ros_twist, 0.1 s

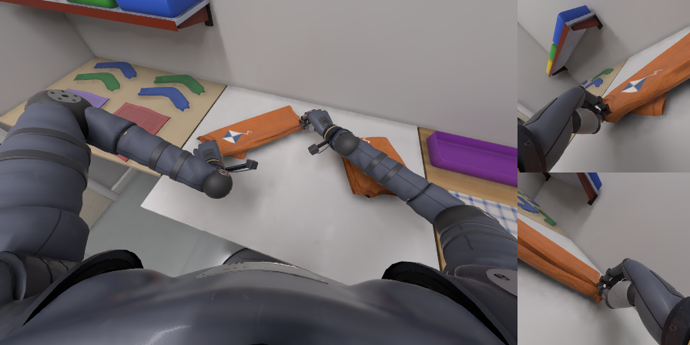R 648 -162 36, 55 25 -80, 72 33 61, 0, tips 19 49 121, 23 59 126, 4 54 125, -12 49 122, -28 51 109. L 473 171 43, 41 19 -89, -81 -38 -45, 0, tips 13 -59 116, 25 -55 125, 3 -53 124, -12 -50 122, -28 -52 110. Camera 117 2 544, 51 2 -86, 4 -100 0

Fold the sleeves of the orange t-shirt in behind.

right_twist: {linear: {x: -0.047, y: -0.023, z: -0.018}, angular: {x: -0.08, y: 0.16, z: 0.00}}
right_gripper: {position: 0.000}
right_thumb: {thumb_x: 0.000, thumb_y: 0.000, thumb_z: 0.000}
right_index: {index_x: 0.000, index_y: 0.000, index_z: 0.000}
right_middle: {middle_x: 0.000, middle_y: 0.000, middle_z: 0.000}
right_ring: {ring_x: 0.000, ring_y: 0.000, ring_z: 0.000}
right_little: {little_x: 0.000, little_y: 0.000, little_z: 0.000}
left_twist: {linear: {x: -0.042, y: -0.011, z: -0.026}, angular: {x: -0.04, y: 0.11, z: 0.00}}
left_gripper: {position: 0.000}
left_thumb: {thumb_x: 0.000, thumb_y: 0.000, thumb_z: 0.000}
left_index: {index_x: 0.000, index_y: 0.000, index_z: 0.000}
left_middle: {middle_x: 0.000, middle_y: 0.000, middle_z: 0.000}
left_ring: {ring_x: 0.000, ring_y: 0.000, ring_z: 0.000}
left_little: {little_x: 0.000, little_y: 0.000, little_z: 0.000}
